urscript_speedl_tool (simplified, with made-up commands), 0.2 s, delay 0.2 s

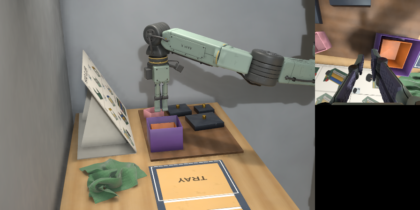R -11 498 1366, 0 100 0, 26 0 -97, 16. Base. Camera 620, -1 34 94, 100 4 0

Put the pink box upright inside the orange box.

speedl(in_tool([0.049, -0.231, 0.054, -0.01, 0.01, -0.44]), a=5)
rq_move(221)
set_base([0.000, 0.000, 0.00])
